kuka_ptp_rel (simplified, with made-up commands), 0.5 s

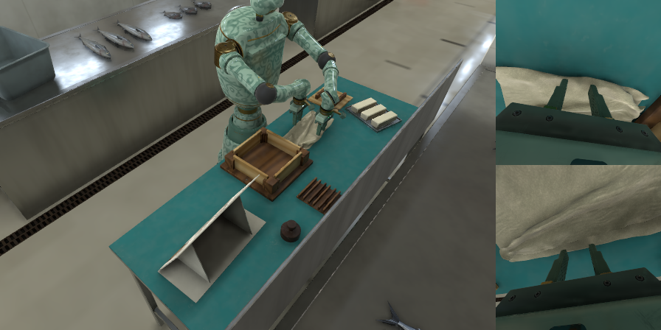R joints 91 16 -109 108 -129 86 -114, 381 -28 35, 0 1 -100, 8 -100 0, 40. L joints 77 1 -82 60 -142 105 29, 525 -19 37, -6 -2 -100, 6 -100 1, 40. Torso joints 306. Base. Camera 1148 -1285 1162, -47 52 -71, 75 67 0

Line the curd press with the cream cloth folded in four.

R: PTP_REL {A1 -2.30, A2 -1.26, A3 -1.71, A4 -2.59, A5 -1.90, A6 -1.58, A7 1.02}
L: PTP_REL {A1 -2.27, A2 1.03, A3 -0.70, A4 2.06, A5 -1.24, A6 -1.33, A7 2.96}
